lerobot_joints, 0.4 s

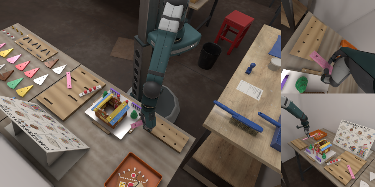R joints 48 42 91 32 -49, 429 -428 110, -46 -18 -87, 89 -8 -45, 9, tips 18 30 107, 18 63 108, 7 45 63. Torso joints 632. Base. Camera 788 -723 941, -49 36 -79, 52 85 7
{"j1.pos": 47.7, "j2.pos": 42.0, "j3.pos": 91.5, "j4.pos": 31.8, "j5.pos": -49.1, "grip.pos": 9, "thumb_x.pos": 18.0, "thumb_y.pos": 29.7, "thumb_z.pos": 106.5, "index_x.pos": 18.1, "index_y.pos": 63.1, "index_z.pos": 107.8, "middle_x.pos": 6.6, "middle_y.pos": 44.5, "middle_z.pos": 63.2, "t1.pos": 631.9, "forward.pos": 0.0, "left.pos": 0.0, "turn_left.pos": 0.0}

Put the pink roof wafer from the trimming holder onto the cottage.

{"j1.pos": 56.6, "j2.pos": 44.1, "j3.pos": 82.1, "j4.pos": 49.7, "j5.pos": -72.3, "grip.pos": 0, "thumb_x.pos": 18.5, "thumb_y.pos": 34.3, "thumb_z.pos": 104.7, "index_x.pos": 19.0, "index_y.pos": 57.3, "index_z.pos": 106.0, "middle_x.pos": 6.6, "middle_y.pos": 44.6, "middle_z.pos": 63.1, "t1.pos": 631.9, "forward.pos": 0.1, "left.pos": 0.0, "turn_left.pos": 0.0}
